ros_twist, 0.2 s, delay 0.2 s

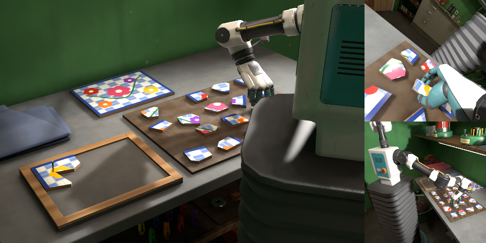R 175 -551 877, 0 0 -100, -76 65 0, 31, tips 15 24 124, 24 70 126, 7 70 125, -10 40 62, -21 40 56. Base. Camera 57 815 1599, 22 -84 -49, -97 -25 -1

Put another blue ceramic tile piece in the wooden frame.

twist: {linear: {x: 0.001, y: -0.001, z: 0.071}, angular: {x: 0.00, y: 0.00, z: 0.00}}
gripper: {position: 0.016}
thumb: {thumb_x: 0.000, thumb_y: 0.000, thumb_z: 0.000}
index: {index_x: 0.000, index_y: 0.000, index_z: 0.000}
middle: {middle_x: 0.000, middle_y: 0.000, middle_z: 0.000}
ring: {ring_x: 0.000, ring_y: 0.000, ring_z: 0.000}
little: {little_x: 0.000, little_y: 0.003, little_z: -0.007}
cmd_vel: {linear: {x: 0.000, y: 0.000}, angular: {z: 0.00}}
